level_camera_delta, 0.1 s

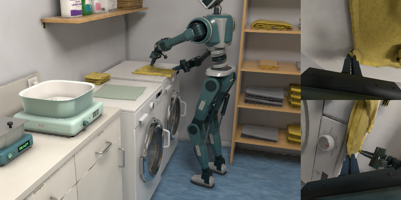R 205 680 2799, -89 36 28, -45 -77 -45, 3. L 15 658 2889, -35 88 33, -63 4 -78, 4. Base. Camera 703, 0 32 95, 100 0 0

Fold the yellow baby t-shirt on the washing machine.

R499496496516493495502 L498493492502495499501 B500500500
